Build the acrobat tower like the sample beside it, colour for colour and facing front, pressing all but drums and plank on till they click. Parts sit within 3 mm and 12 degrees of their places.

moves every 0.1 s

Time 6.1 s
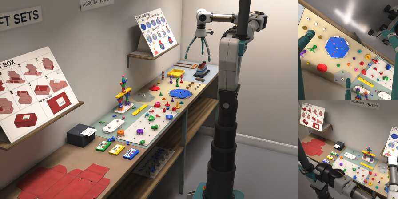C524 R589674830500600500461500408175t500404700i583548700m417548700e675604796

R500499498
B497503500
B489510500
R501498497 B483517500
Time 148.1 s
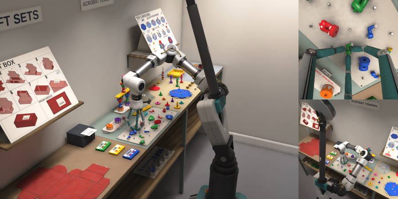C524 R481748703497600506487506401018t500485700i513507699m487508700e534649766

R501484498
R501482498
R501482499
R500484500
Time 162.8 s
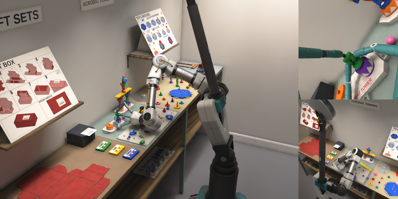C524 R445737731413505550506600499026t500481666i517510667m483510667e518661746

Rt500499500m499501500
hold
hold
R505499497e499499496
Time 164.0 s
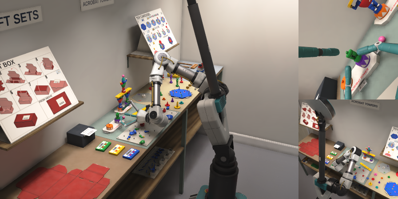C524 R456734726414511550509599493043t500472667i524514667m476514667e521653743

R546491501480505489500e526481540
R546491503479506488500
R547492503479506488500
R545496505479507487500
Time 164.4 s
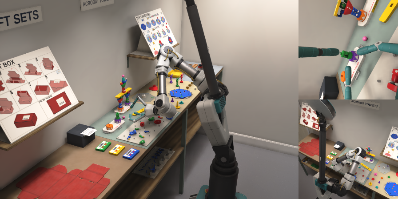C524 R471733727419532550519594472043t500472667i524514667m476514667e529648755

R543498506479508487500
R542499506479509487500e533499547
R541499507479510487500
R541501507480511487500
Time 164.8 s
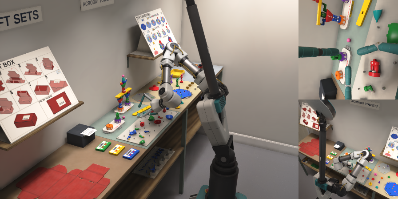C524 R484734729429553547528582450043t500472667i524514667m476514667e539647769

R540501507480512487500
R539503508481512486500
R538502508482513486500e535511540
R539503509483513486500e536511537
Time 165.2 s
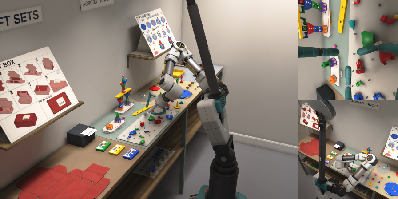C524 R497737732444571542531565431043t500472667i524514667m476514667e549649782

R538503508483514486500
R538504509484515485500
R538505509484516485500
R538506509485516484500
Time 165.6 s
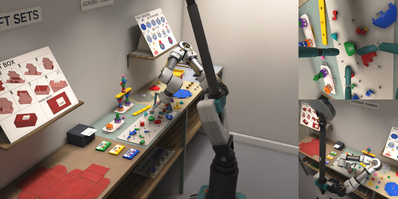C524 R510739734461585535527547416043t500472667i524514667m476514667e558653791

R538507510486516484500
R537508510487516484500
R537510510488516484500
R534512509490516485500
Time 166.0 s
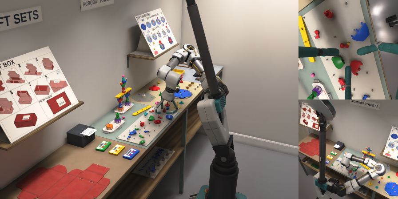C524 R523742737481594527519531407043t500472667i524514667m476514667e567659799

R531513509492514486500
R524514507494511488500
R518514506495508491500e514515510
R511511504
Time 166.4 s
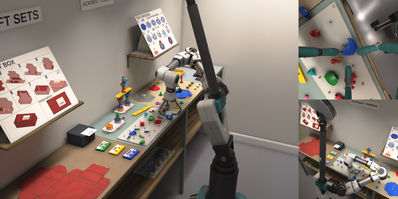C524 R532747740497598521510521403043t500472667i524514667m476514667e572665803

R506506501499503497500
R503502500
hold
hold
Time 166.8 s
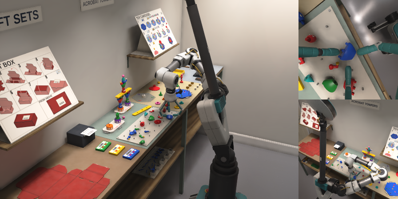C524 R534749740500598520508520402043t500472667i524514667m476514667e573666804

hold
R500507500
R500514501500500501500
R500520502
R500520502
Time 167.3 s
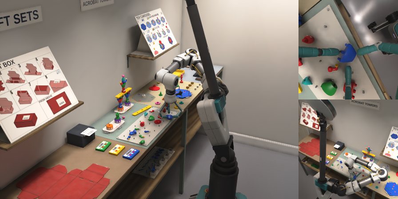C524 R533752741500598520507520402043t500472667i524514667m476514667e573668804

R500514501
R500508500500500500500
hold
R501500499t500503500i498499500m502499500
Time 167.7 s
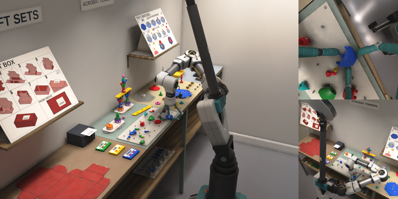C524 R533756741500598520507520402043t500472667i524514667m476514667e572670805

Rt500505500i496498500m504498500
Rt500505500i496498500
Rt500505500i496498500m504498500
Rt500501500i499499500m501499500
